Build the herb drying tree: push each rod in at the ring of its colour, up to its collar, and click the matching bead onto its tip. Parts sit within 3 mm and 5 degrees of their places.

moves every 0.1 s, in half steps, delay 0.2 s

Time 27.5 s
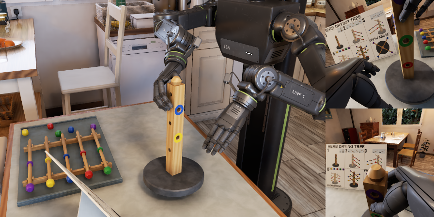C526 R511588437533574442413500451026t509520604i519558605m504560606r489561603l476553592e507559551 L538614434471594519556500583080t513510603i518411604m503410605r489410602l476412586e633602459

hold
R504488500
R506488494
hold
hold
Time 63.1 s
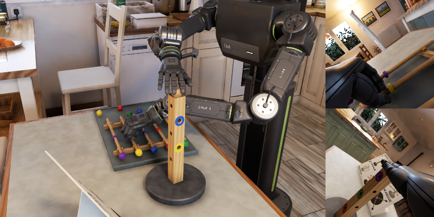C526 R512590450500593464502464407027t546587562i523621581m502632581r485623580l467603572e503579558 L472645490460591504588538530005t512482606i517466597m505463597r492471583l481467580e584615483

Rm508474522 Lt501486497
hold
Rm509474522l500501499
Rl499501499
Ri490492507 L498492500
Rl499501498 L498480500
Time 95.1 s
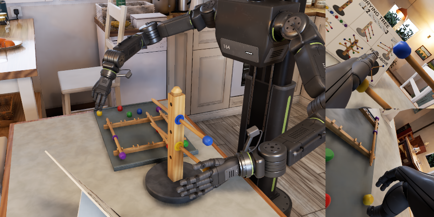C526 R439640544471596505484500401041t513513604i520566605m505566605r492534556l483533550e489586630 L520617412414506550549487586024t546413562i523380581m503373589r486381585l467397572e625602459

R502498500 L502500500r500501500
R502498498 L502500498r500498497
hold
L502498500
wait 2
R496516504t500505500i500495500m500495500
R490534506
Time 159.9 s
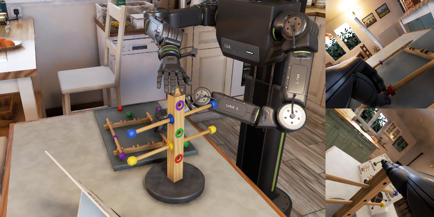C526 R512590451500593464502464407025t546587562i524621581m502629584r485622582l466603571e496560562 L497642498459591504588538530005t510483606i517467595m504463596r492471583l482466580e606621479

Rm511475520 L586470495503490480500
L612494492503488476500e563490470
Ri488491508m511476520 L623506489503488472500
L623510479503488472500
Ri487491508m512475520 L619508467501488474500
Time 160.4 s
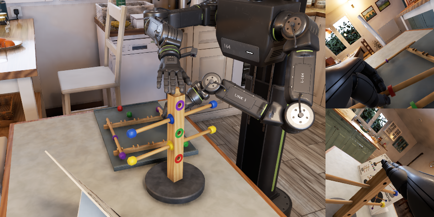C526 R512590451500593464502464407025t546587562i524620581m502630584r485622582l466603571e496560562 L513634497469595503589527536005t510483606i517467595m504463596r492471583l482466580e615619474

L612506446501488478500
L603504430501490482500
Rm512474520 L589502411500490488500
L576498399498492492500e598408454
Ri486491508m513475520 L562496388498492496500e590398457
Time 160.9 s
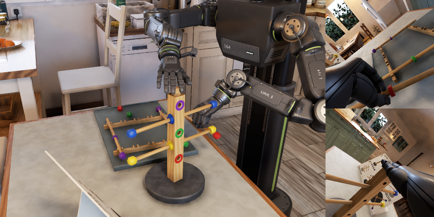C526 R511590451500593464502464407025t546587562i524620581m502630584r485622582l466603571e496560562 L538635487485599503589513544005t510483606i517467595m504463596r492471583l482466580e636609466

L551494382498494500500
L539492377496494504500
Rm513474520 L531490375496494508500
Ri485491507 L521490375494494510500
Rm514474520 L511488374494496512500
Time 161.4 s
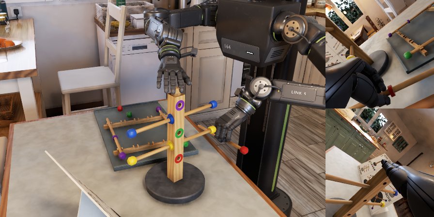C526 R512590451500593464502464407026t546587562i524621581m502630584r485622582l466603571e496560562 L551634462485599500587513548005t510483606i517467595m504463596r492471583l482466580e653588458

Rm514474520 L501488374493496514500
Ri485491507 L493486372493496518500
L487488373493494520500
L481488375491494522500
Ri484491507m515474520 L475488377491496522500
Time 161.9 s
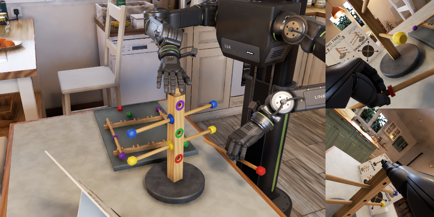C526 R511590451501593464502464407025t546587562i524620581m502630585r485622582l466603571e496560562 L552632433475597496583524550005t509483606i517467595m504463596r492471583l482466580e655580457

L471486377491496524500
L469488379491496524500
Rm515473520 L466488383491496524500
L462488400491496520500
Ri483491507 L459490424491496518500
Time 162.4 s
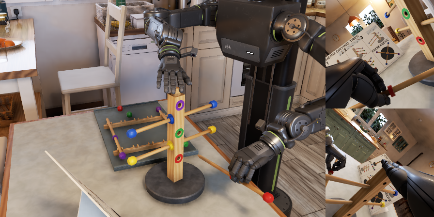C526 R511590451501593464502464407025t546587562i523620581m503630584r485622582l466603571e496560562 L546629406459591490576540551005t509483606i517467595m504463596r492471583l482466580e646584454

L468494457
L481500483498498506500
Rm516474519
hold
Ri482490507
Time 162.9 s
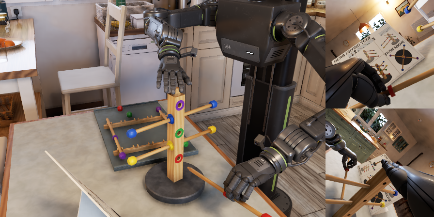C526 R511590451501593464502464407025t546587562i523620581m503629585r485622582l466603571e496560562 L540627392450586485571550551005t509483606i517467595m504463596r492471583l482466580e637588453

hold
hold
L496498504
Rm517474519 L496498506
hold
Ri481491507
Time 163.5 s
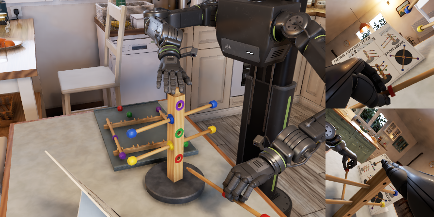C526 R511590451501593464502464407025t546587562i523620581m503629585r485622582l466603571e496560562 L540627393450585485570550551005t509483606i517467595m504463596r492471583l482466580e637588453

hold
hold
Ri481491506 L498500504504498506500
Rm518474519 L496500506510494512500
L496500508513492517500
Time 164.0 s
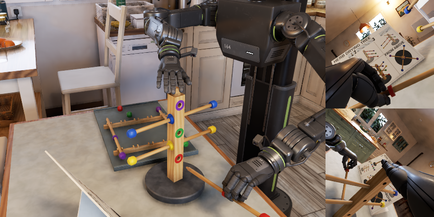C526 R511590451501593464502464407025t546587562i523621581m503629585r485622582l466603571e496560562 L540627393450585485570550551005t509483606i517467595m504463596r492471583l482466580e637588453

Ri481490507 L494498508513492517500
L496498506510494512500
hold
hold
hold
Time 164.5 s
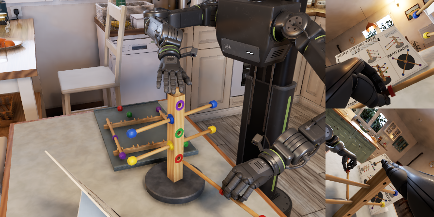C526 R511590451501593464502464407026t546587562i523621581m503630584r485622582l466603571e496560562 L539627394442581490562552559005t509483606i517467595m504463596r492471583l482466580e638590454

Ri480489507m518473519 L490500510
L483500517e496492496
L479498525e496494496
L479498527e498502500
Rm519474519 L479498529
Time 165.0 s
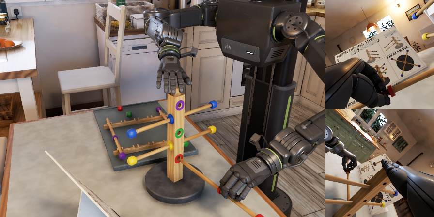C526 R511590451501593464502464407025t546587562i523620581m503629585r485622582l466603571e496560562 L537627396442581490562552559005t509483606i517467595m504463596r492471583l482466580e638589454

L481500527
Rm519474519 L483500527
L483500525
Ri480489507 L481500523t507488498i500500501m500502499
Lt510487498m500502500
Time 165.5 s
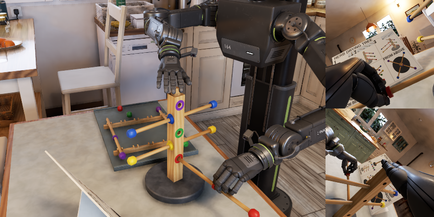C526 R512590451501593464502464407026t546587562i522620581m503630584r485622582l466603571e496560562 L534627401442581489562552559005t508483606i517467595m504463596r492471583l482466580e637593455

Rm519472520 Lt512487498m500503500
Lt511487497i500501499
Ri480489508 Lt510487497m500504497
Rm519471520 L492500512t509486497i500501499
L472500539
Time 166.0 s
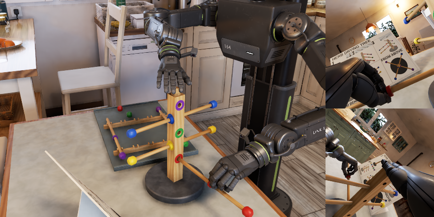C526 R511590451501593464502464407025t546587562i523620581m503630584r485622582l466603571e496560562 L533627402442581489562552559004t512481606i517465596m505462598r492471583l482466580e637594456

L451500570
Ri480490507 L436502592502498500500
Rm520472519 L432500599500496500500t503486497
Ri480490506 L432500601
L434500598500496502500t502485497
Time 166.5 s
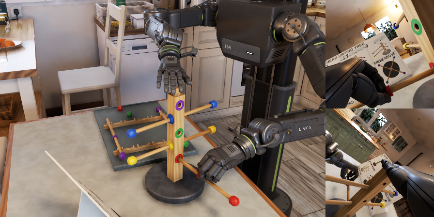C526 R511590451501593464502464407025t546587562i523621581m503629585r485622582l466603571e496560563 L524627415442581489562552559004t512481605i517465596m504462597r492471583l482466580e632606462

L445500580
Ri480489507 L458500558
Rm520472519 L475500535t503486497i500501500
L487500518
L498500506
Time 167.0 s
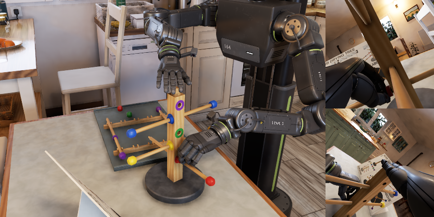C526 R511590451501593464502464407025t546587562i522621581m503629585r485622582l466603571e496560562 L514627429442580487560553560004t511480605i517465596m504462597r492471583l482466580e624617471

L500500500t502486497
L502500498
Rm521472518
Lt501486497
hold
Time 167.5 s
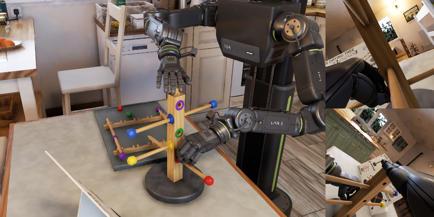C526 R511590451501593464502464407025t546587562i522621581m503629585r485622582l466603571e496560562 L515627429442580488560553560004t512480605i517465597m504462597r492471583l482466580e624616470

hold
Lt501511500i499503498m500502499
Lt503512500i499504497
Lt505512500i499505497
Rm521473518 Lt502512499i499504497m500501499
Lt498509499m500501499
